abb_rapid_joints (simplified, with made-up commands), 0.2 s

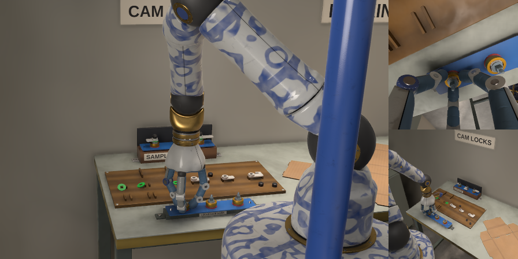R joints -50 44 -49 122 55 40 126, 434 64 21, -1 1 -100, -96 -27 1, 19, tips 0 -18 146, 15 9 146, -15 9 146. Torso joints 532. Base. Camera -553 733 621, 77 -54 -33, -56 -83 3
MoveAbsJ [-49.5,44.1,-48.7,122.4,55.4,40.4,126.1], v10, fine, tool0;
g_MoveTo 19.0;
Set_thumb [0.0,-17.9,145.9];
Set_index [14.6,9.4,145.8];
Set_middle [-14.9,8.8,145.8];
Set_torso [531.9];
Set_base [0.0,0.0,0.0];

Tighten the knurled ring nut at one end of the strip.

MoveAbsJ [-49.6,44.1,-48.7,122.4,55.6,40.4,126.5], v10, fine, tool0;
g_MoveTo 11.3;
Set_thumb [0.0,-17.4,145.4];
Set_index [13.7,8.9,145.3];
Set_middle [-13.9,7.7,145.3];
